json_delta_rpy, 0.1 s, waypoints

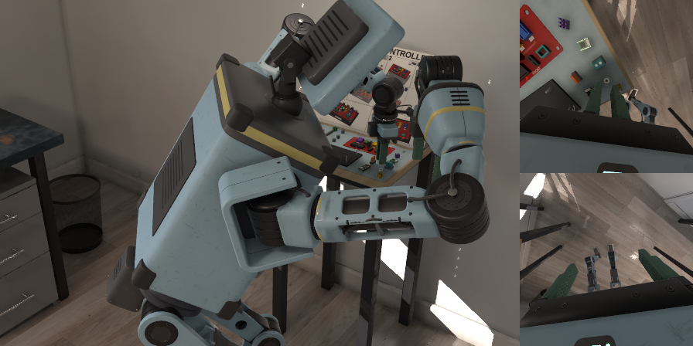R 411 -132 1102, 0 0 -100, 0 -100 0, 110. L 475 353 869, 0 0 -100, 0 -100 0, 17. Base. Camera -87 -1296 1757, 11 87 -48, 99 -12 0

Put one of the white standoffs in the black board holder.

{"right": {"position": {"x": -0.2, "y": -0.2, "z": 0.1}}, "left": {"position": {"x": 0.5, "y": 0.2, "z": -4.1}, "rotation": {"roll": 0.0, "pitch": -0.1, "yaw": 0.1}}, "base": {"forward": 0.2, "left": 0.2, "turn_left": 0.0}}
